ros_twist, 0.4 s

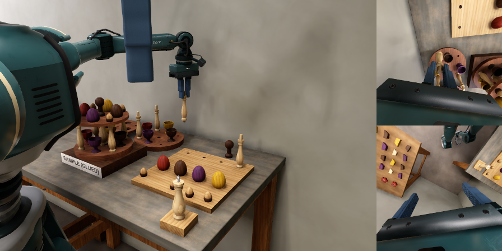R 297 -291 456, 0 0 -100, 0 100 0, 110. L 444 567 211, 0 0 -100, -87 -50 0, 18. Base. Camera 303 -603 492, 12 94 -33, 99 -13 -1

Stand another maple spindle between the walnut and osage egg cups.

right_twist: {linear: {x: 0.000, y: 0.000, z: 0.000}, angular: {x: 0.00, y: 0.00, z: 0.00}}
right_gripper: {position: 0.110}
left_twist: {linear: {x: -0.045, y: 0.096, z: -0.121}, angular: {x: 0.00, y: 0.00, z: 0.00}}
left_gripper: {position: 0.009}
cmd_vel: {linear: {x: 0.000, y: 0.000}, angular: {z: 0.000}}
